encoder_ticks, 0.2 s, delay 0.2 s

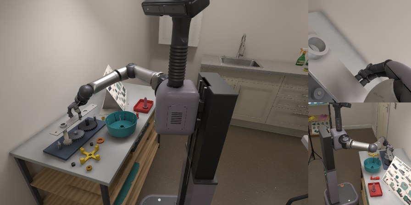R joints 95 50 75 98 -125 -67 78, 581 -189 138, -1 0 -100, 94 -34 -1, 45, tips 12 10 105, 20 68 106, 5 68 105, -8 36 47. Torso joints 793. Base. Camera 136 623 688, 0 -88 -47, -100 -1 3
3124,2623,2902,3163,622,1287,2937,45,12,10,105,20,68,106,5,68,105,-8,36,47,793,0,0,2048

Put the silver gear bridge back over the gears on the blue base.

3113,2619,2893,3160,607,1299,2951,30,13,28,102,19,58,104,5,60,103,-8,35,47,793,0,0,2048
